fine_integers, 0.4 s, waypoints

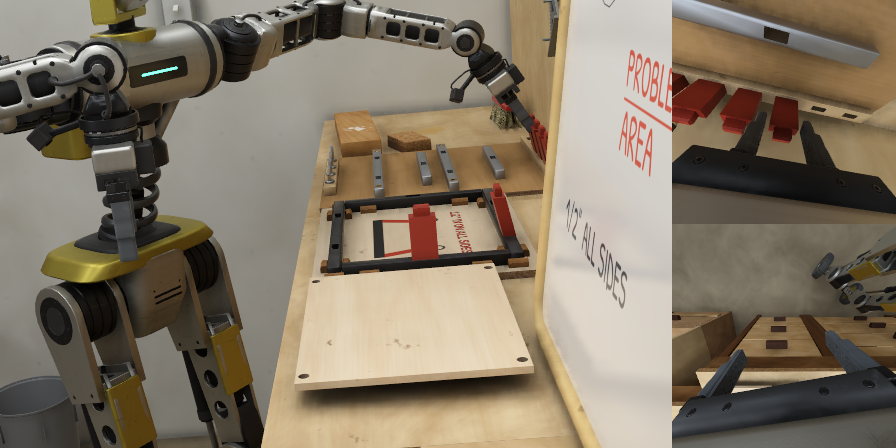R 359 -301 158, 0 0 -100, -77 64 1, 110. L 354 723 86, 42 32 -85, -60 80 0, 48. Base. Camera 1305 -1032 492, -62 73 -28, 78 62 -10
35887,-30106,15781,13283,-28435,-72,11000,35397,72345,8608,-8281,24717,2384,4786,0,0,0

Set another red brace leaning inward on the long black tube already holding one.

35889,-30102,15784,13281,-28434,-70,11000,36474,73195,6493,-8257,24633,2405,4786,0,-1,-4
